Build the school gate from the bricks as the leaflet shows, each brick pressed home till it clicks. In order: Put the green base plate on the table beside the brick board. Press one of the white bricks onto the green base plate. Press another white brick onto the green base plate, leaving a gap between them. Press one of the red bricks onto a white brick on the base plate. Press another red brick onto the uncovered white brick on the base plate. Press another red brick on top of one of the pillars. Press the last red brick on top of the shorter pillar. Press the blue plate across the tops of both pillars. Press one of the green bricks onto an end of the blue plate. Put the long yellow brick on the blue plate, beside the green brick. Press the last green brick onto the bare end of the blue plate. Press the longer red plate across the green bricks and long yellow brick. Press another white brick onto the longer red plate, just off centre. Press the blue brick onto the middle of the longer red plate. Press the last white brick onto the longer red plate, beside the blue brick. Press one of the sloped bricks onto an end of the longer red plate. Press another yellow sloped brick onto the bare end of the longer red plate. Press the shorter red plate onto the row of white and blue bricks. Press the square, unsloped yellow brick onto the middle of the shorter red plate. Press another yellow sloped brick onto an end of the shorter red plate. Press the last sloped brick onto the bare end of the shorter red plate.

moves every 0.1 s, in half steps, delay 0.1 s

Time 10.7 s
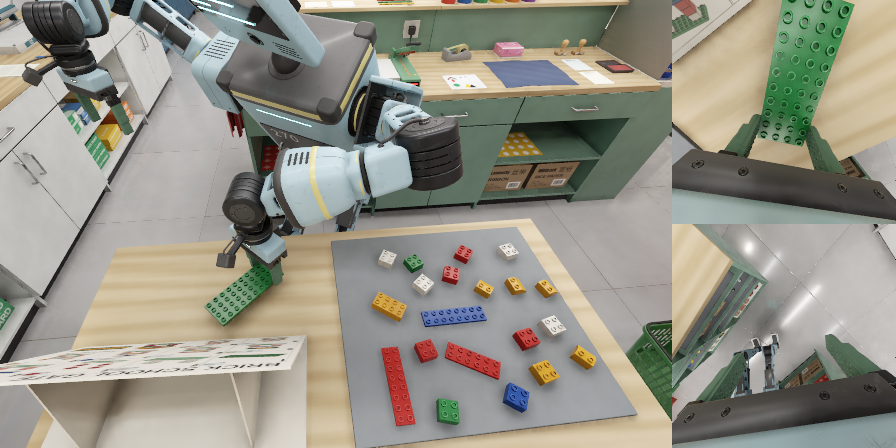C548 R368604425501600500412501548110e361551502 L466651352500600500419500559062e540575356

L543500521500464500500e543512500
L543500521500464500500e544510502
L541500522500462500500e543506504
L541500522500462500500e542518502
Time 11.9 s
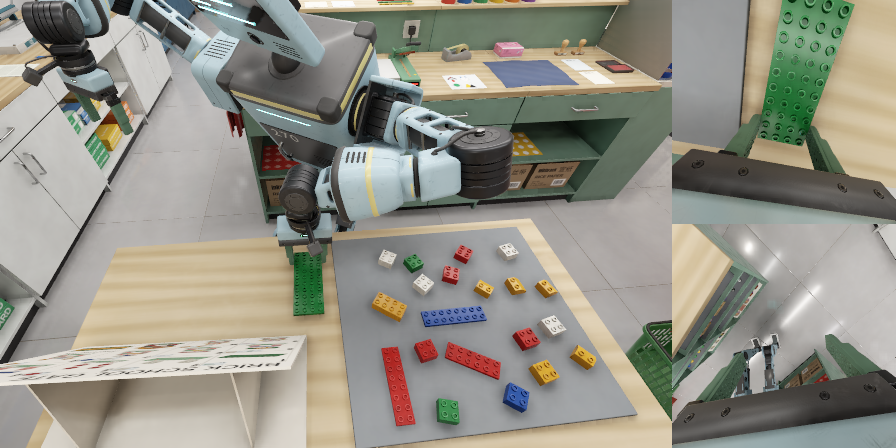C548 R368604425501600500412501548110e361551502 L485656362500600500400500491062e560581358

L500510500
L500506500
hold
hold
L500504500500500500511
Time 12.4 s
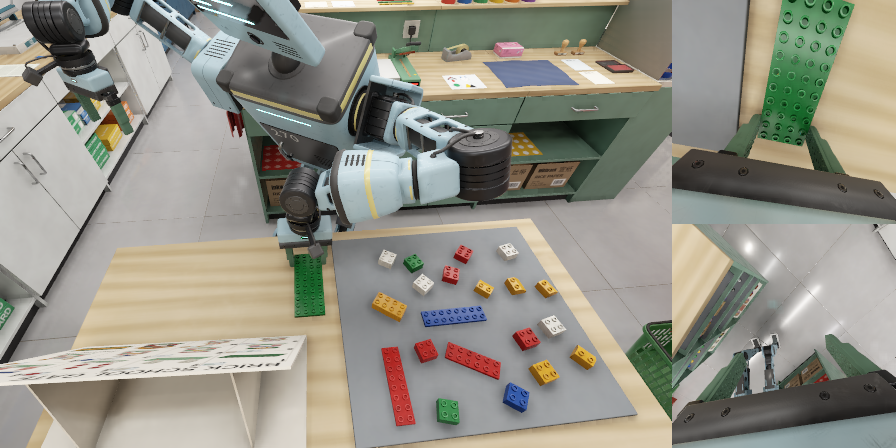C548 R368604425501600500412501548110e361551502 L485657362500600500400500490062e560582358

hold
hold
hold
L503496501
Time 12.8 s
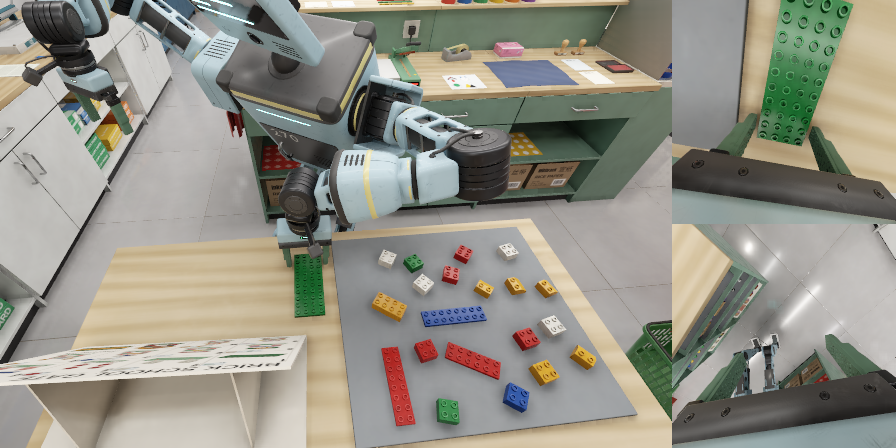C548 R368605425501600500412501548110e361551502 L485657362500600500400500490073e559582358

L503480501
L504454498
L511428495e524490512
L536428488500502500468e546502518
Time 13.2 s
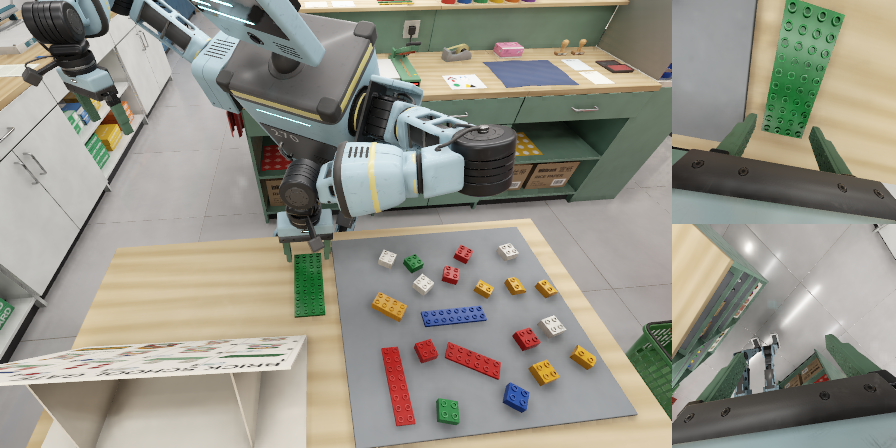C548 R368604425501600500412501548110e361551502 L486648362500600500400500490073e563580359

L570454476e577528525
L594480466500502500500e592544534
L602496463e593546542
L602500463500504500500
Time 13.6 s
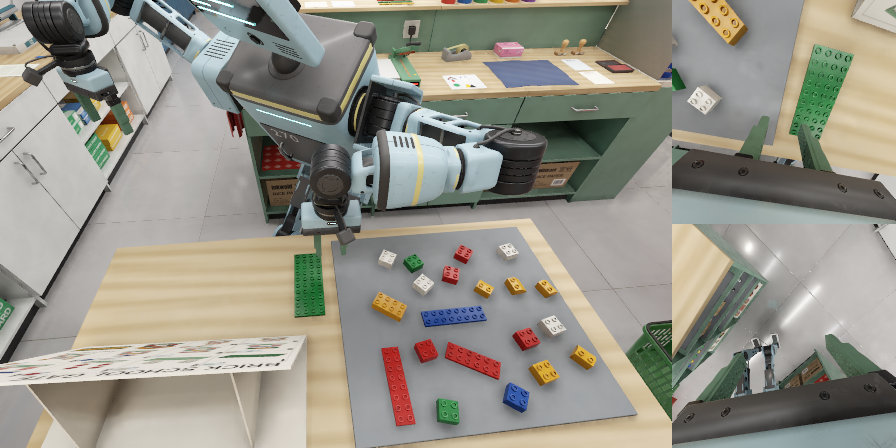C548 R369604424501600500412501548110e361551502 L505642355499600500400499492041e581587367

L600500464
L602500463501502497500
L602500463499502498500
L602502463499502498500
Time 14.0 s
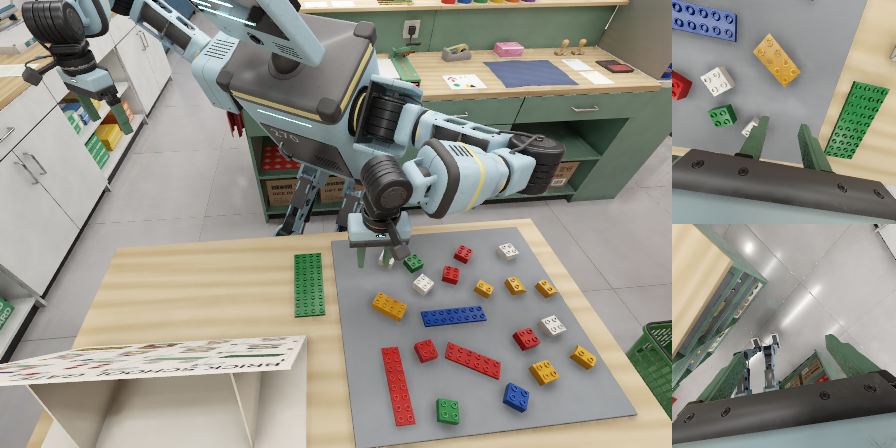C548 R368604425501600500412501548110e361551502 L527641348499600500400499494041e597597379

L602500463499502498500
L600500464500504500500
L602500463
L600500464499502498500
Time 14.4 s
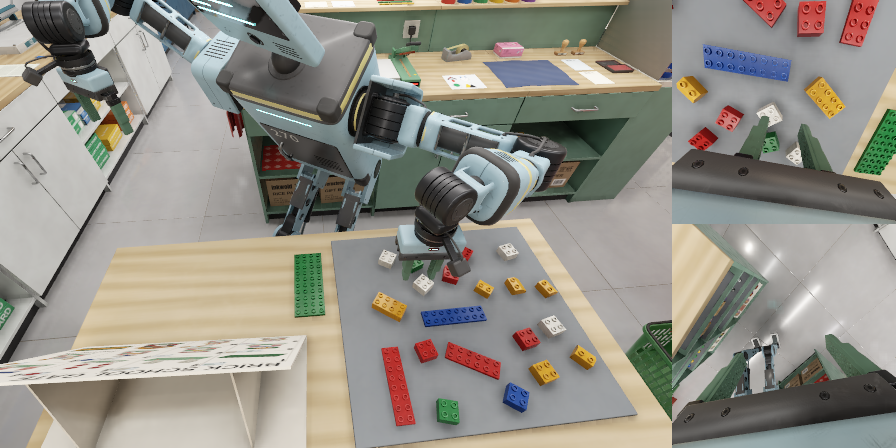C548 R368604425501600500412501548110e361551502 L549642340499600500400499496041e605605390

L599500462499502498500
L599500462
L601500461500502500500
L602500463
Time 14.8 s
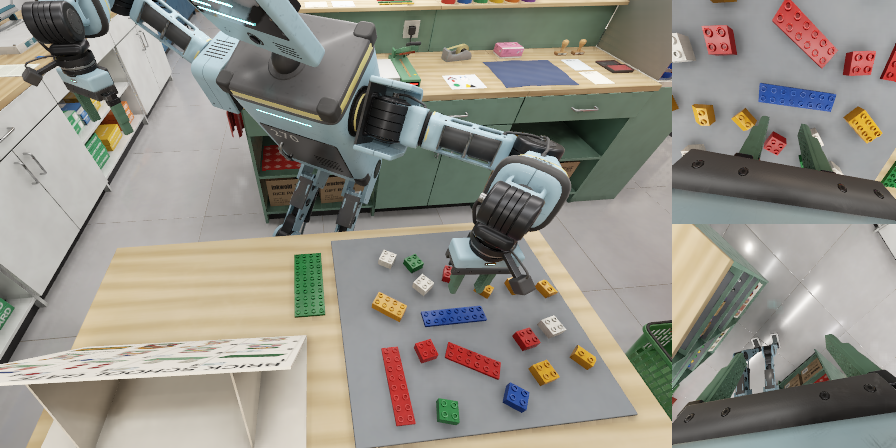C548 R368604425501600500412501548110e361551502 L571641333499600500400499498041e609608396

L600500464499502498500
L599500462497504499500
L598504460
L594508462499502498500
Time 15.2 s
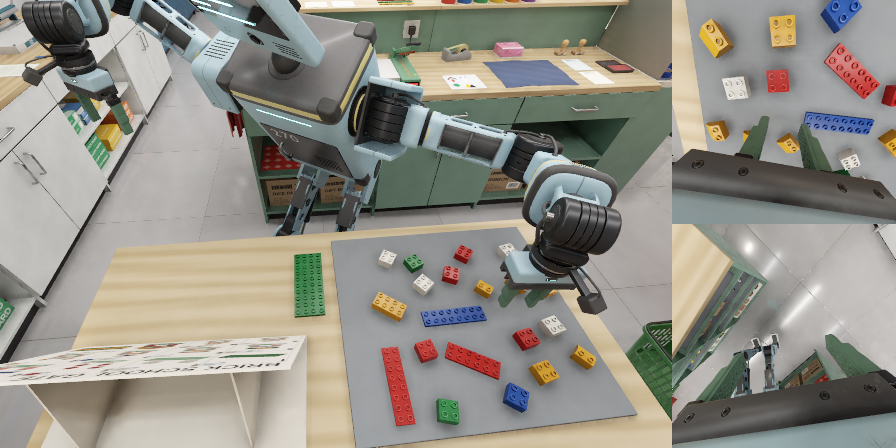C548 R368604425501600500412501548110e361551502 L593642325499600500400499500041e610608397

L589516464499502498500
L570518471
L546514479497502499500
L525506488
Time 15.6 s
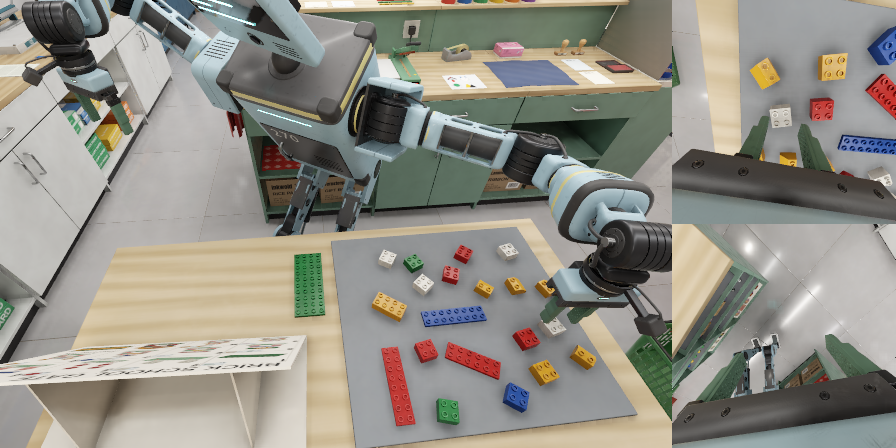C548 R368604425501600500412501548110e361551502 L609645320499600500400499501041e608606395

L509502494
hold
hold
hold
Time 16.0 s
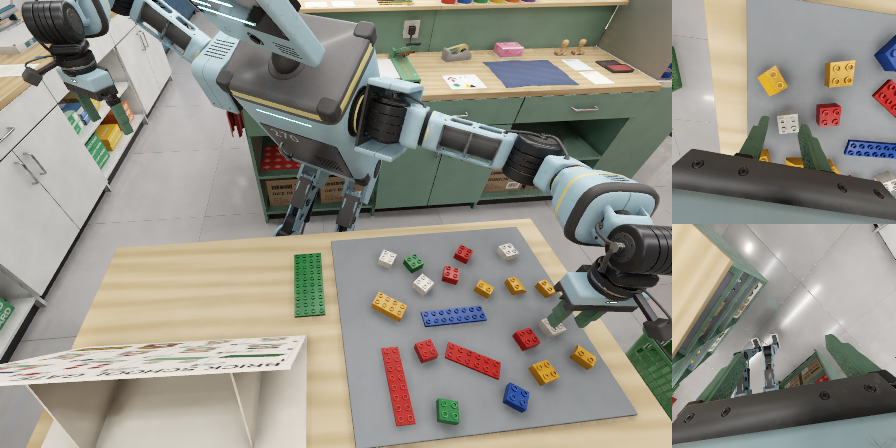C548 R368604425501600500412501548110e361551502 L610645319500600500400500501041e608606395

L500500500500494500500
L499500503502486499500
L495500504502478499500
L491500506500472500500
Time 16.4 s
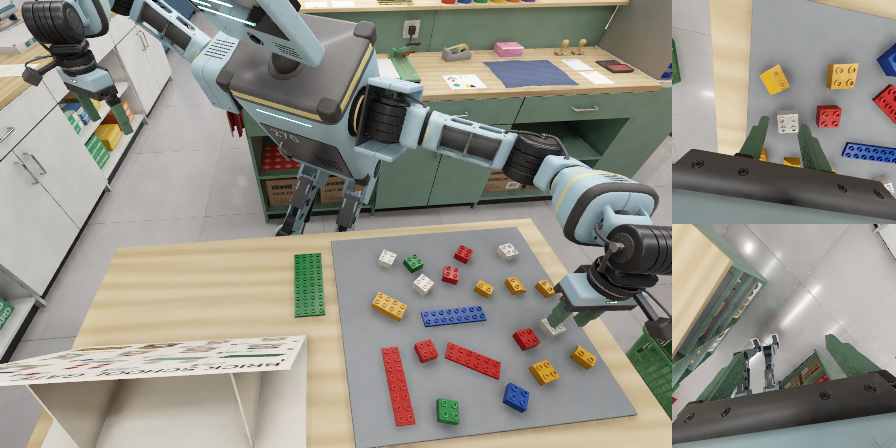C548 R368604425501600500412501548110e361551502 L610645320500600500400500492041e608606395

L492500507500470500500
L494498507500472500500
L495498504500476500500
L497500503501482502500
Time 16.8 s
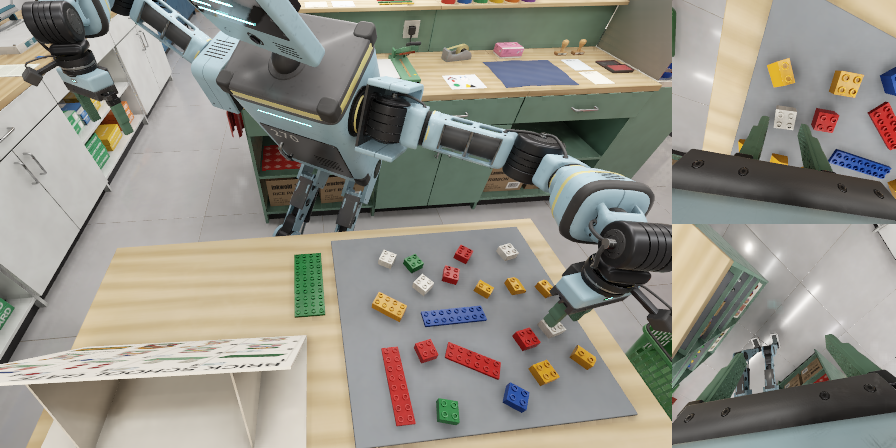C548 R368604425501600500412501548110e361551502 L609645321501600500404500471041e609606396

hold
L500500500500498500500
hold
hold
L498508501
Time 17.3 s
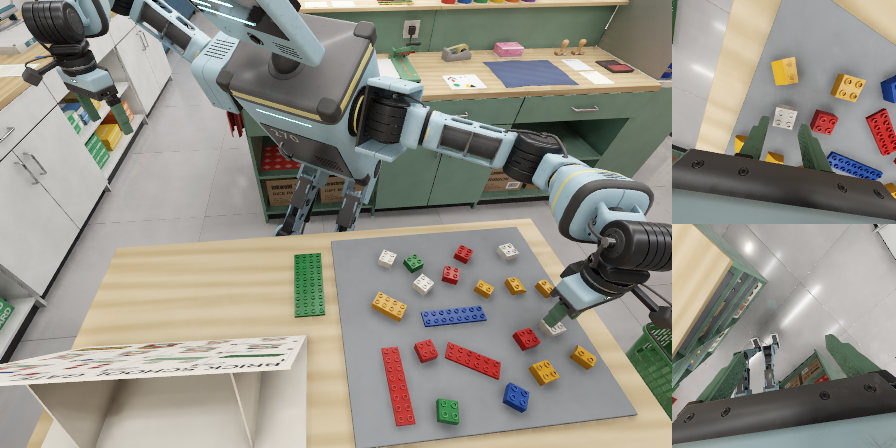C548 R368604425501600500412501548110e361551502 L608645321500600500405500467041e609606396

L498518501
L498526501500498500500
L500528500
L500526500
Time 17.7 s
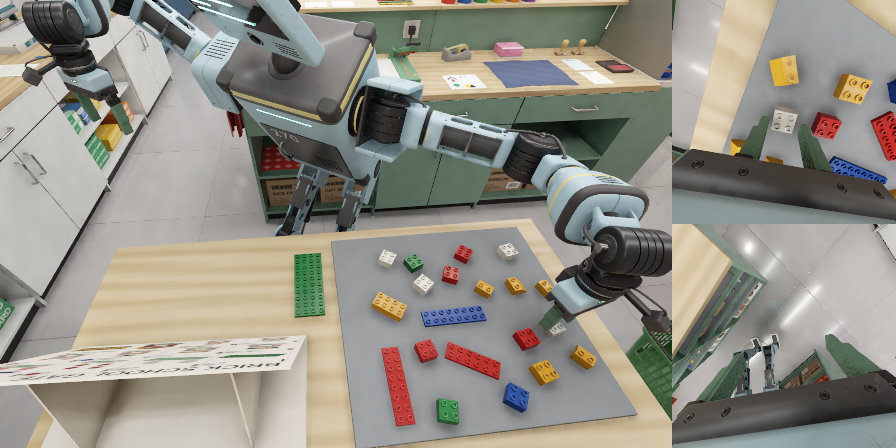C548 R368604425501600500412501548110e361551502 L608650321500600500406500467041e609607397

L500522500
L500516500
L500508500
hold
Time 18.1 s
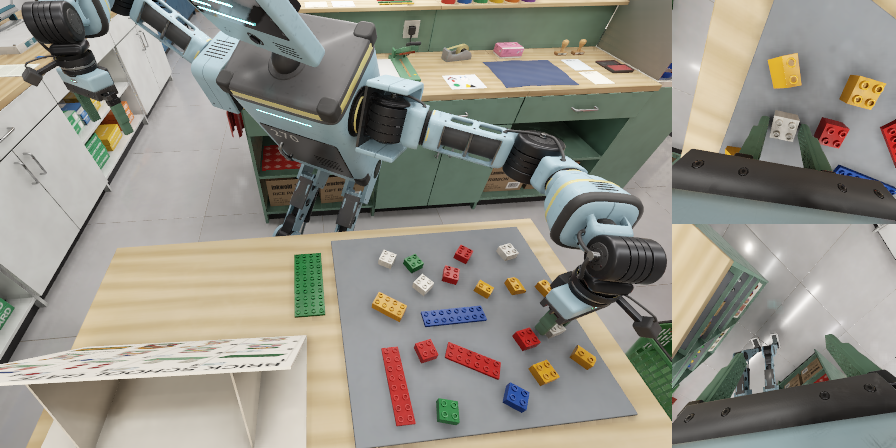C548 R368604425501600500412501548110e361551502 L608654321500600500406500467041e610607398

L500502500
L500500500500500500460
L500500500
hold
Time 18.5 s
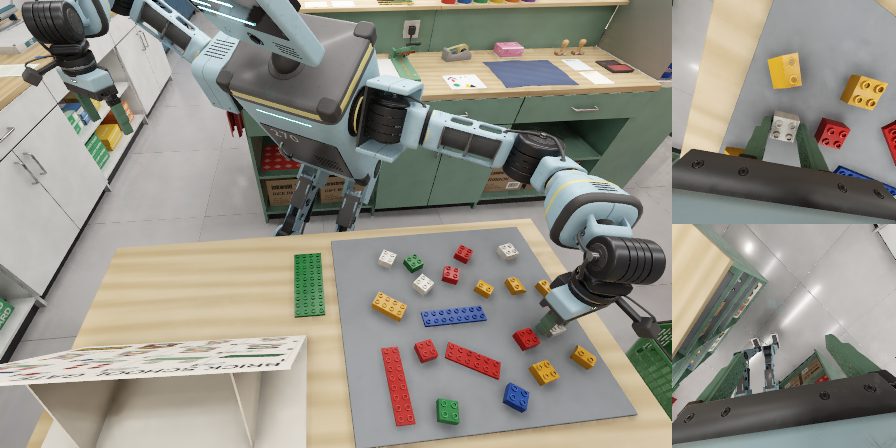C548 R368604425501600500412501548110e361551502 L608654321500600500406500467031e610607398

hold
L500498500
L500486500
L498468501e496504495
L484446502500502500500
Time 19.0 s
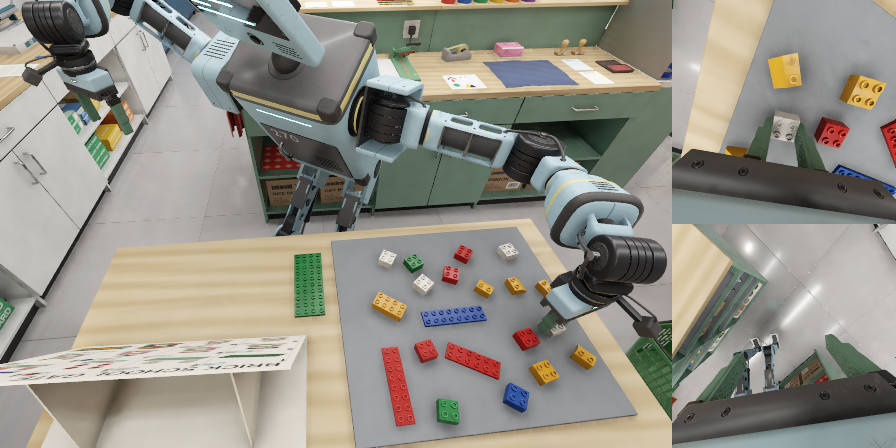C548 R368604425501600500412501548110e361551502 L608652321500600500406500467030e610607397

L464436506
L434458512500504500500
L409488515502506499500
L396506516502506499500
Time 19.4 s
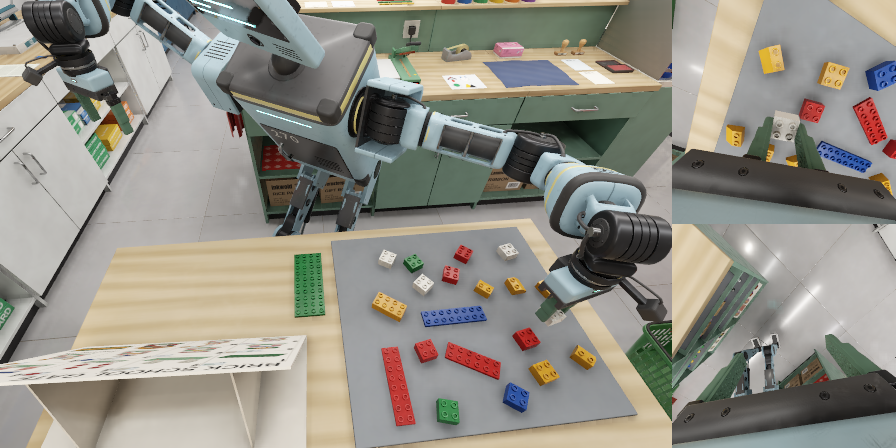C548 R368604425501600500412500548110e361551502 L597642323500600499405500469030e609606396

L394508515501506502500
L394508515501506502500
L394508515501506502500
L394508515500506500500
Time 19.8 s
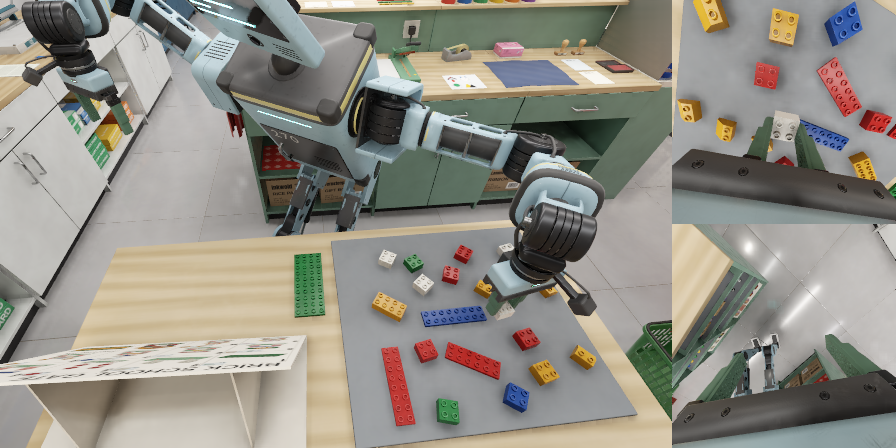C548 R368604425501600500412500548110e361551502 L575643326501600500404500473030e607605392

L394506515500506500500
L395506517501506502500
L396506516501506502500e468482459
Re500492500 L396506514500506500500e464476454
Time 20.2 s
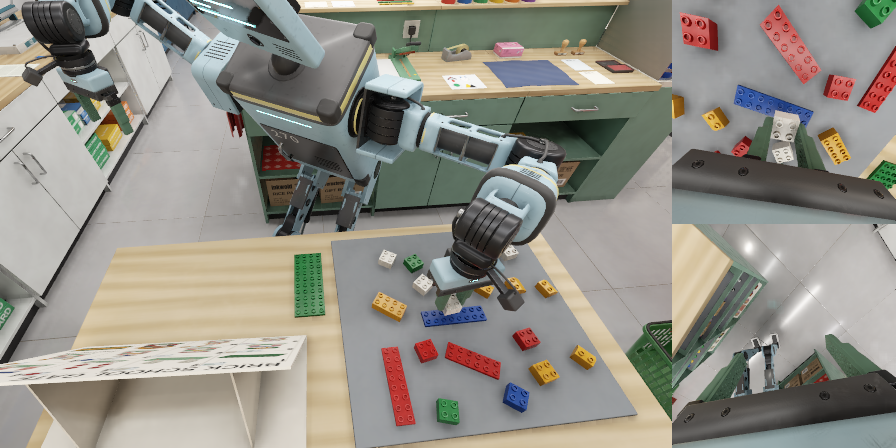C548 R368604425501600500412500548110e361551502 L551645329500600500403500478030e601603384

L396508514500506500500e454478452
L396506516500506500500e452482450
L396506516501506502500e445480449
L396506514501506502500
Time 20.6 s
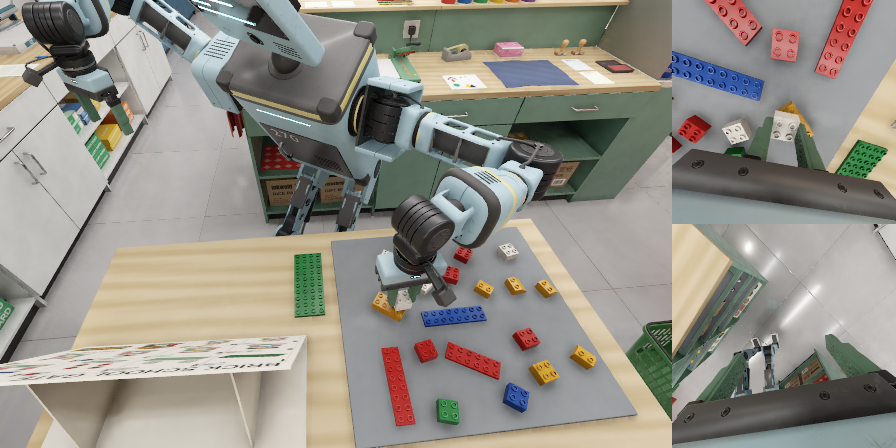C548 R368605425501600500412500548110e361550502 L528646332501600500402501482030e591598372

L396506514500506500500
L396508514500506500500
L396506516501506502500
L403506516501506502500e424486462
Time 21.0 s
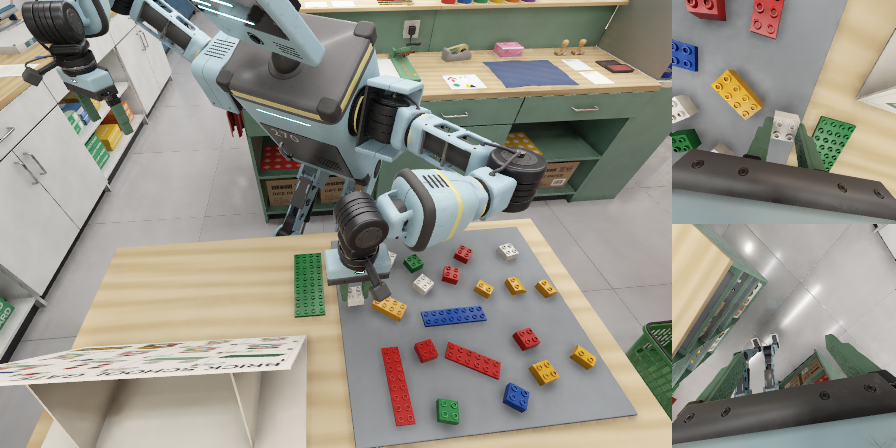C548 R368604425501600500412500548110e361550502 L506648335501600500401501486030e575595361

L410504513500506500500e426486467
L435504509498504501500e446492479
L459504506498504501500e465494488
L484502502
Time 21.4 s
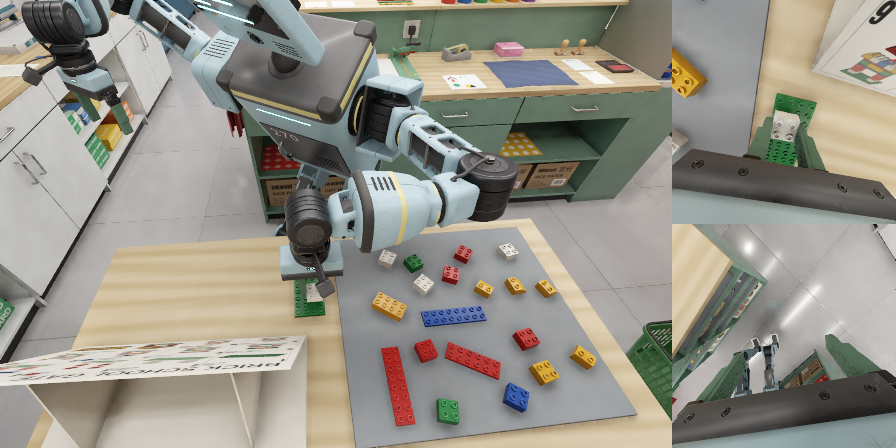C548 R368605425501600500412500548110e361551502 L489649337501600500400500490030e562593356

hold
L500498500501500502500
hold
L500502500
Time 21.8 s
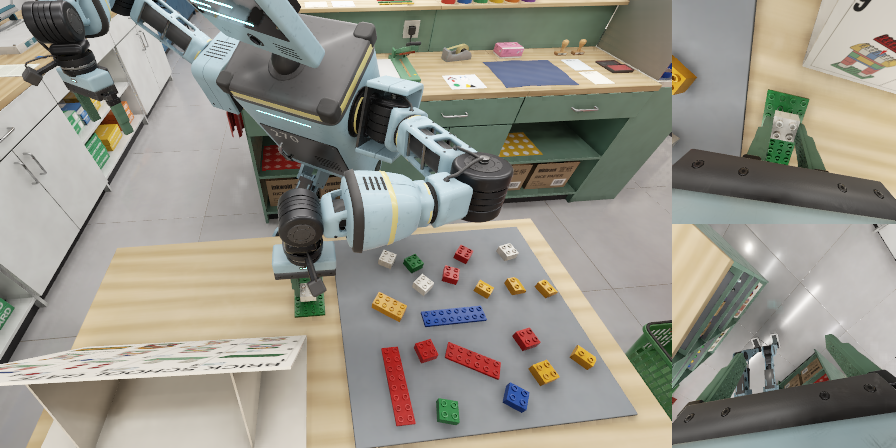C548 R368604425501600500412501548110e361551502 L487649337500600500400500491030e562592356

L501510497
L502518495
L502520495
L501516497
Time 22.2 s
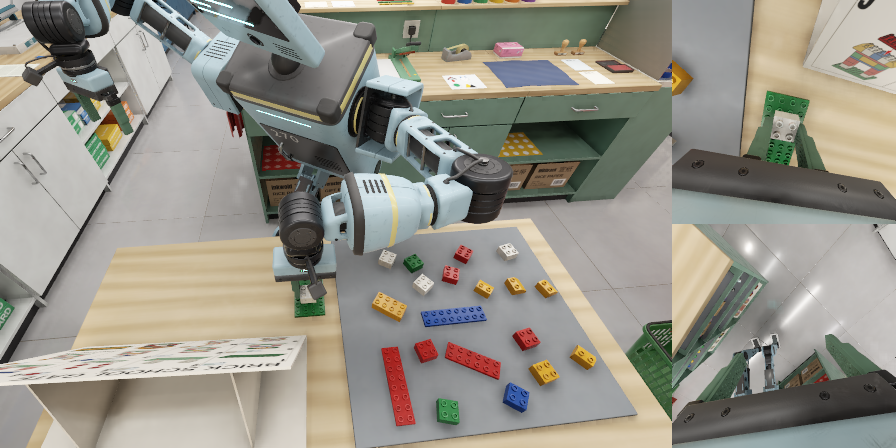C548 R368604425501600500412501548110e361551502 L488651336500600500400500491030e562594356

L500512500
L500512500
L500512500
L500518500
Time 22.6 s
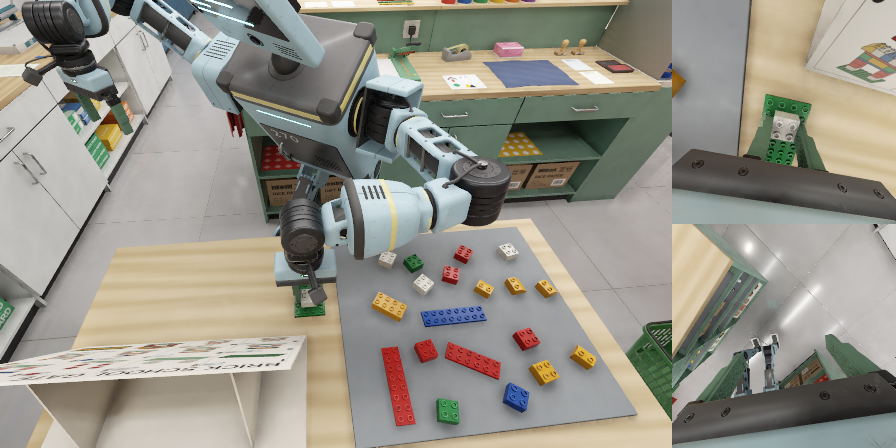C548 R368604425501600500412501548110e361551502 L488653336500600500400500491030e562595356

L500524500
L500528500
L500530500
hold
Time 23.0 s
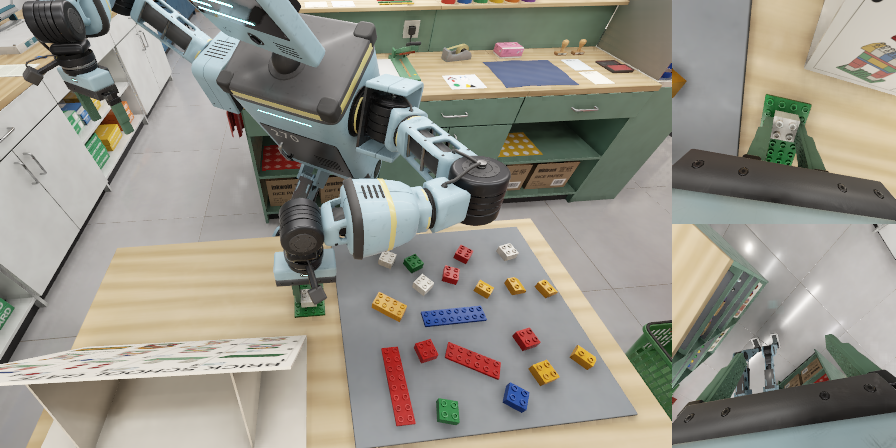C548 R368604425501600500412501548110e361551502 L488653336500600499400500491030e562595356

hold
L500516500
L500504500
L500498500
L500494500
hold
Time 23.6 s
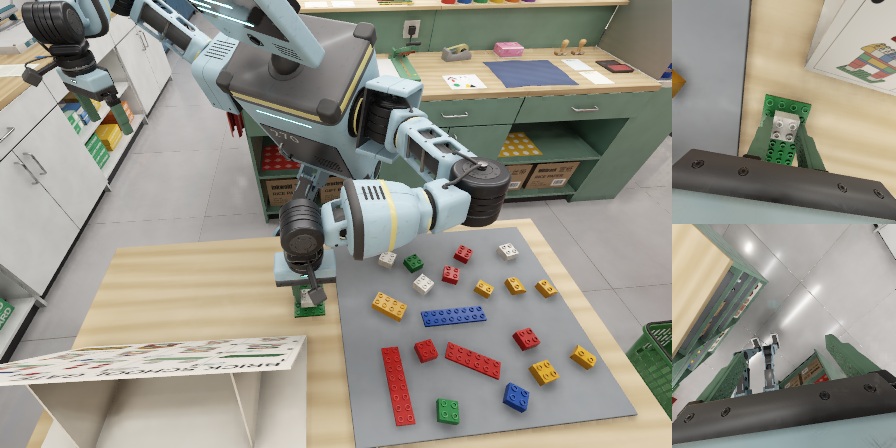C548 R368604424501600500412501548110e361551502 L488653336500600500400500491030e562595356

L500496500
L500498500
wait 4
L500502500
L500504500
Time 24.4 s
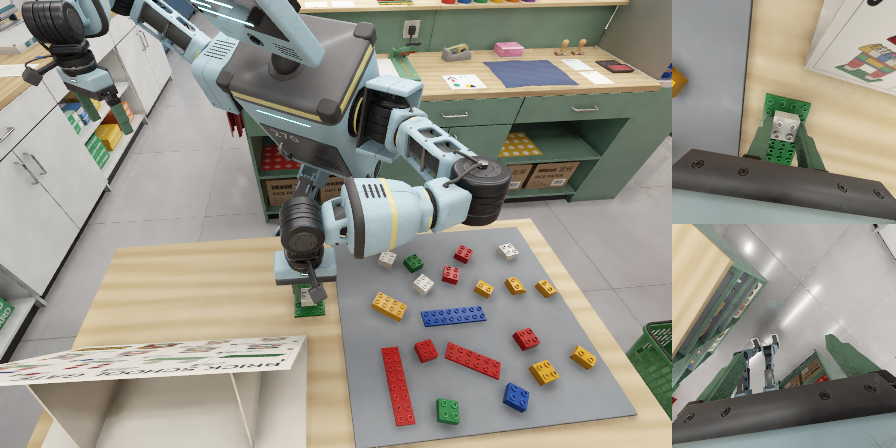C548 R368604425501600500412501548110e361551502 L488652336500600500400500491030e562595356

L500506500
L500508500
L500512500
L500516500
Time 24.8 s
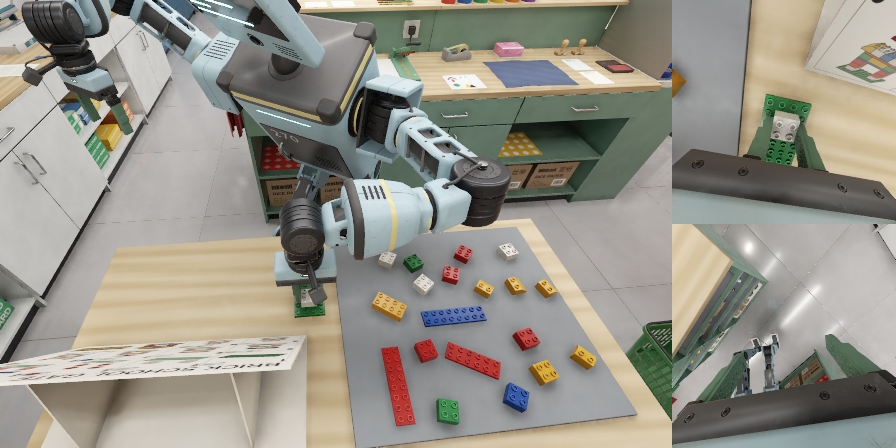C548 R368604425501600500412501548110e361551502 L488654336500600500400500491030e562595356

L500520500
L500522500
L500520500
hold
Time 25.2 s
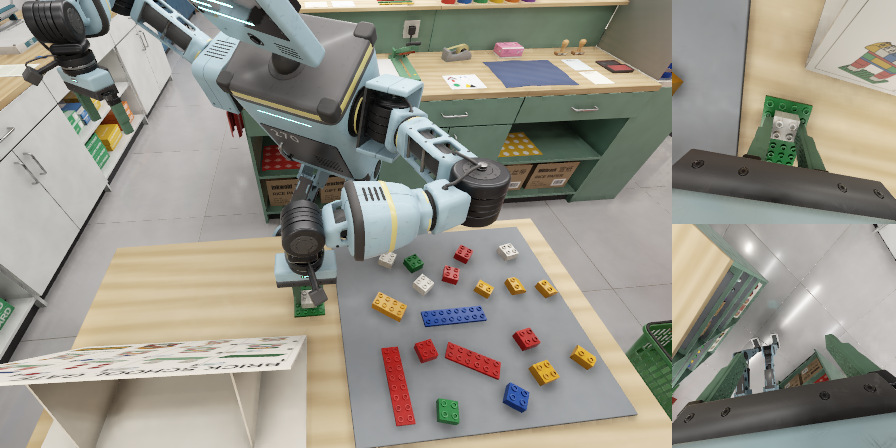C548 R368604425501600500412501548110e361551502 L488654336500600499400499491030e562596356

hold
L500510500
L500500500
L500498500
L501498502502500499511
hold
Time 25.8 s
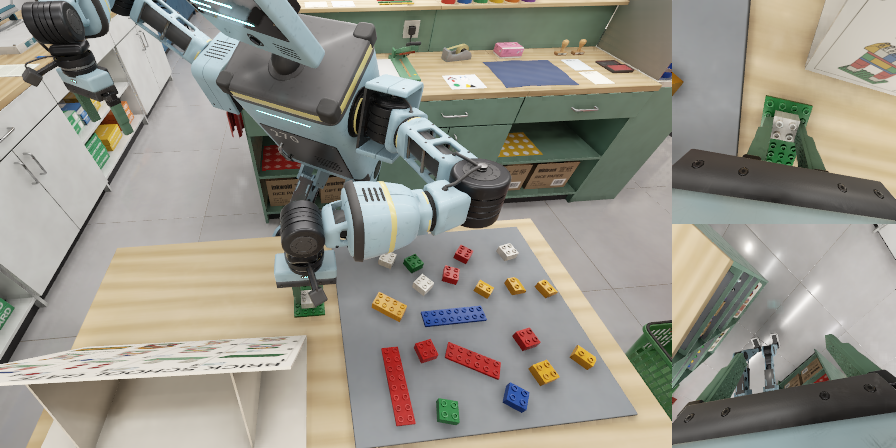C548 R368605424501600500412501548110e361551502 L488654336500600500400500491033e562595356

L500500500
hold
L500498500
L500486500
L503468501
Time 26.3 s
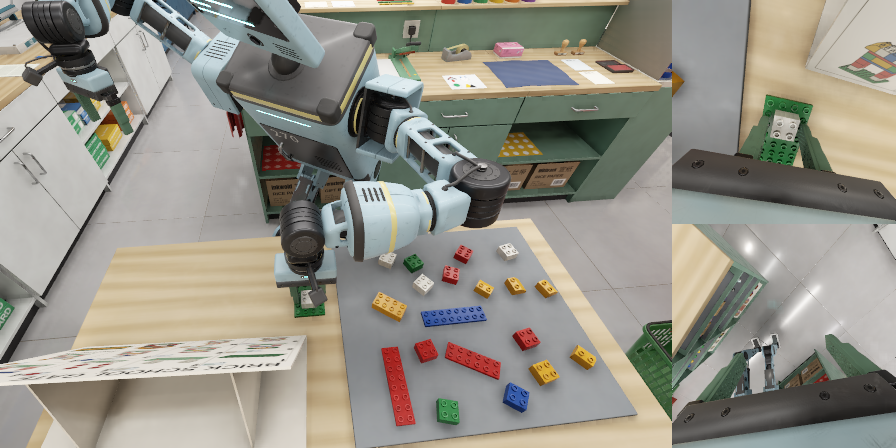C548 R368604425501600500412501548110e361551502 L488654337500600500400500491041e562595356

L517446504e515472509
L533434508e528472515
L564456515500496500500e558490526
L591484521
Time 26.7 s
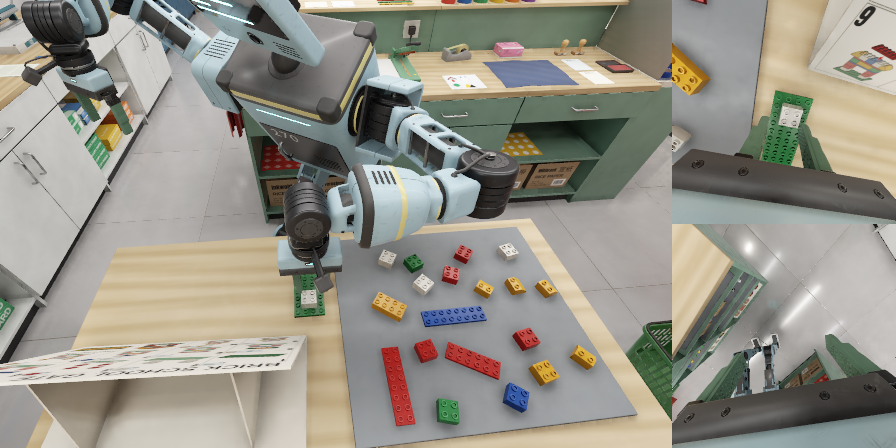C548 R368605425501600500412501548110e361550502 L493642338500600500400500491041e569591359

L600496524500496500500
L603500525499494498500
L601502526499494498500
L601502526500496500500
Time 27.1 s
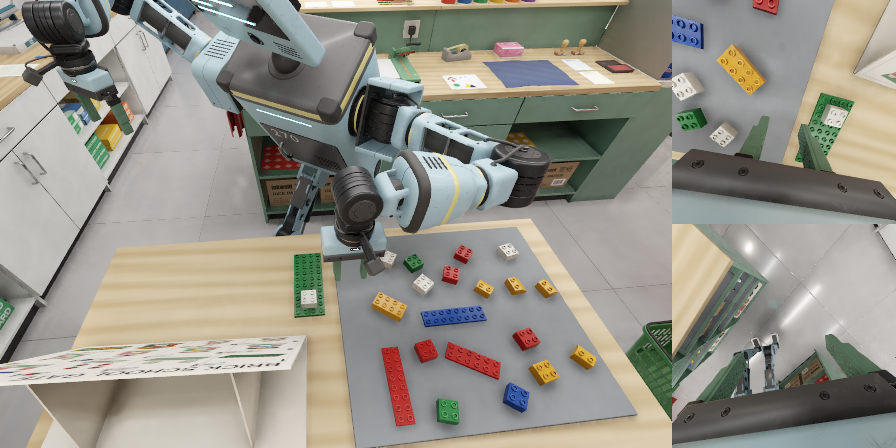C548 R368604425501600500412501548110e361551502 L515641343500600500401500486041e589596371

L603500525502496499500
L602500523502494499500
L600500524
L601500526500496500500
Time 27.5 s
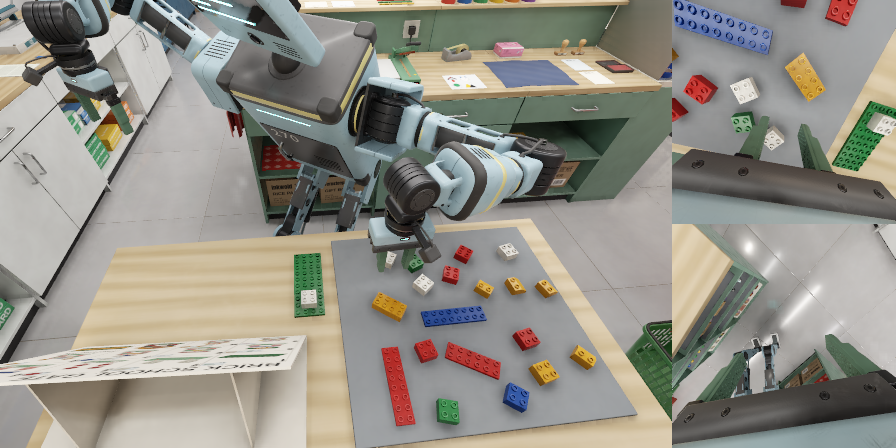C548 R368604425501600500412501548110e361551502 L537641349499600500401499483041e604603388

L601500526499494498500
L601502526501494497500
L600502524502496499500
L600502524500496500500e530508589
